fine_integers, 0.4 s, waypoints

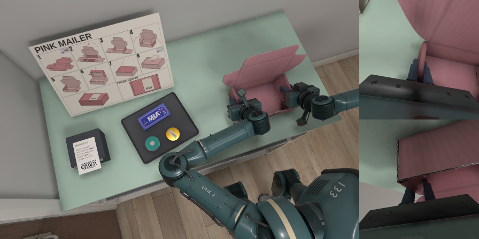R 485 -77 48, 68 0 -74, -1 100 0, 21. L 492 127 29, 68 2 -74, 2 -100 -1, 9. Base. Camera 188 422 958, 29 -7 -95, -25 -97 0
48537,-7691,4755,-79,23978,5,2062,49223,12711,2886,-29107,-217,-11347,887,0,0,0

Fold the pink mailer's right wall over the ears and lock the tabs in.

49087,-7939,4379,-112,24077,-6,995,49090,12501,1985,-29132,-9,-11356,0,7,-3,0
